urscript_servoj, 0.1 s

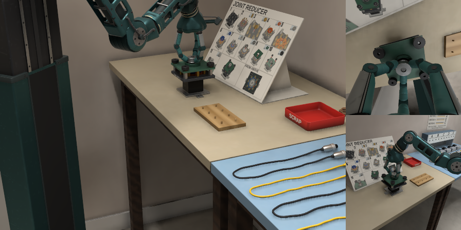R joints -79 26 91 10 -77 165, 156 491 975, 1 0 -100, 8 -100 0, 28, tips 0 -22 151, 20 11 152, -19 11 151. Torso joints 779. Base. Camera 953 -1066 1477, -46 81 -38, 88 48 -3
servoj([-1.3826, 0.4462, 1.5849, 0.1716, -1.3520, 2.8882])
rq_move(207)
set_thumb([0.000, -0.022, 0.151])
set_index([0.020, 0.011, 0.152])
set_middle([-0.019, 0.011, 0.151])
set_torso([0.779])
set_base([0.000, 0.000, 0.0000])

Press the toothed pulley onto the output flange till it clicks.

servoj([-1.3832, 0.4466, 1.5922, 0.1707, -1.3674, 2.8923])
rq_move(232)
set_thumb([0.000, 0.002, 0.139])
set_index([-0.009, -0.007, 0.132])
set_middle([0.010, -0.006, 0.133])
set_base([0.000, 0.000, -0.0001])
